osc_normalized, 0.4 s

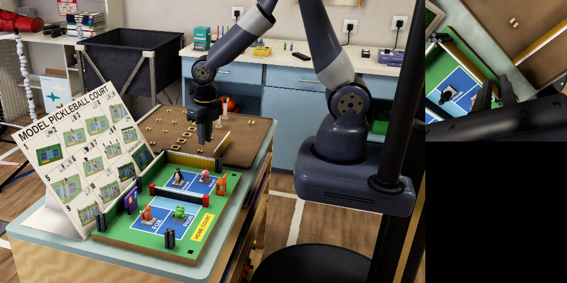R 461 52 110, 0 0 -100, -43 -90 0, 18. Base. Camera 120 1118 656, 25 -86 -44, -96 -29 1

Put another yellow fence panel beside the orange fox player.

[-0.051, -0.246, -0.011, -0.009, 0.003, -0.696, 0.67, 0.000, 0.000, 0.000]
